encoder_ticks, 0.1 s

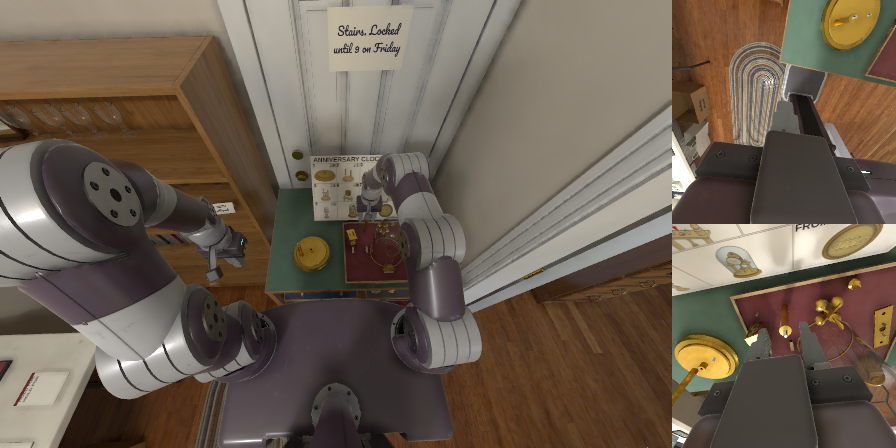R joints -5 58 18 70 -2 34 7, 541 -163 117, 0 0 -100, -1 -100 0, 43. L joints 20 -5 19 138 2 28 -21, 275 243 324, 1 0 -100, 1 -100 0, 0. Torso joints 916. Base. Camera 18 -27 901, 54 -1 -84, -3 -100 -1
1989,2709,2254,2841,2030,2434,2131,43,2273,1992,2261,3613,2073,2367,1807,0,916,0,0,2048

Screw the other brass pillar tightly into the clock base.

1990,2717,2254,2836,2030,2432,2126,43,2273,1992,2261,3612,2073,2367,1806,0,916,0,0,2048
